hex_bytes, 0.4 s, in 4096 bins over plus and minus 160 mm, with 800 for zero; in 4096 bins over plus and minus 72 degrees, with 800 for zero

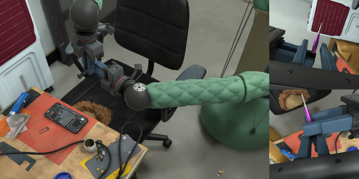R -165 631 671, -7 99 -7, 72 0 -69, 13. L -145 637 691, -73 0 69, 0 100 0, 28. Camera 817, -1 74 67, 100 1 0

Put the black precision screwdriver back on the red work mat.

7C873D8327FE8017F9FFF7FF7FF66F800800800BE5
